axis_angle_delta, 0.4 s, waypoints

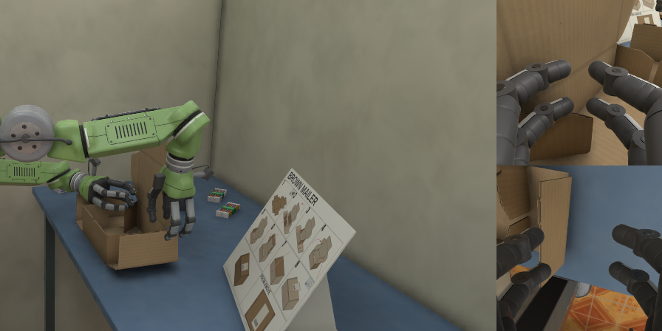R 562 -242 146, -1 25 -97, 14 -96 -25, 56, tips 18 -37 147, 18 35 147, -18 35 147, -18 -35 147. L 575 83 98, 56 -82 -8, -83 -56 -1, 14, tips 18 15 147, 18 -15 147, -18 -12 146, -18 15 146. Base. Camera 90 -1362 603, 50 83 -25, 87 -49 9

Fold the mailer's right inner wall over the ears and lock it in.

right position: 1.0 -1.5 -5.2; rotation: 0.11 0.14 -0.98 9.1; gripper: 5.3; thumb: 0.0 0.2 0.0; index: 0.0 -0.1 0.0; middle: 0.0 -0.1 0.0; ring: 0.0 0.1 0.0
left position: 0.0 -0.1 -1.1; rotation: -0.42 0.88 -0.22 1.0; gripper: 1.3; thumb: 0.0 0.0 0.0; index: 0.0 0.0 0.0; middle: 0.0 -1.3 0.3; ring: 0.0 0.0 0.0
base: 0.0 0.0 0.0
